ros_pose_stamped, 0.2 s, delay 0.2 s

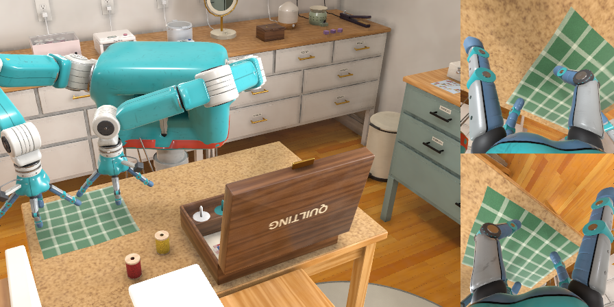R 520 -255 56, 0 0 -100, -95 -32 0, 70, tips 0 -42 123, 97 0 108, 0 42 123, -96 0 109. L 419 -83 54, -1 -1 -100, 95 31 -1, 70, tips 0 42 123, 93 0 111, 0 -42 123, -96 0 108. Base. Camera 1482 256 794, -87 -2 -50, -3 100 0
right_pose: {position: {x: 0.5205, y: -0.2554, z: 0.0558}, orientation: {x: -0.813, y: 0.583, z: 0.000, w: 0.002}}
right_gripper: {position: 0.0699}
right_thumb: {thumb_x: 0.0000, thumb_y: -0.0417, thumb_z: 0.1229}
right_index: {index_x: 0.0966, index_y: 0.0000, index_z: 0.1082}
right_middle: {middle_x: 0.0000, middle_y: 0.0416, middle_z: 0.1232}
right_ring: {ring_x: -0.0960, ring_y: 0.0000, ring_z: 0.1088}
left_pose: {position: {x: 0.4187, y: -0.0826, z: 0.0542}, orientation: {x: -0.588, y: -0.809, z: 0.005, w: 0.000}}
left_gripper: {position: 0.0703}
left_thumb: {thumb_x: 0.0000, thumb_y: 0.0419, thumb_z: 0.1232}
left_index: {index_x: 0.0931, index_y: 0.0000, index_z: 0.1113}
left_middle: {middle_x: 0.0000, middle_y: -0.0418, middle_z: 0.1233}
left_ring: {ring_x: -0.0964, ring_y: 0.0000, ring_z: 0.1081}
base: {forward: 0.0000, left: 0.0000, turn_left: 0.000}

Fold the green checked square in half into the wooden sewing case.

right_pose: {position: {x: 0.5152, y: -0.2557, z: 0.0163}, orientation: {x: -0.813, y: 0.583, z: 0.001, w: 0.001}}
right_gripper: {position: 0.0700}
right_thumb: {thumb_x: 0.0000, thumb_y: -0.0418, thumb_z: 0.1229}
right_index: {index_x: 0.0966, index_y: 0.0000, index_z: 0.1084}
right_middle: {middle_x: 0.0000, middle_y: 0.0418, middle_z: 0.1232}
right_ring: {ring_x: -0.0962, ring_y: 0.0000, ring_z: 0.1088}
left_pose: {position: {x: 0.4231, y: -0.0809, z: 0.0153}, orientation: {x: -0.588, y: -0.809, z: 0.005, w: 0.001}}
left_gripper: {position: 0.0702}
left_index: {index_x: 0.0969, index_y: 0.0000, index_z: 0.1076}
left_middle: {middle_x: 0.0000, middle_y: -0.0419, middle_z: 0.1232}
left_ring: {ring_x: -0.0962, ring_y: 0.0000, ring_z: 0.1087}
base: {forward: 0.0000, left: 0.0000, turn_left: -0.001}
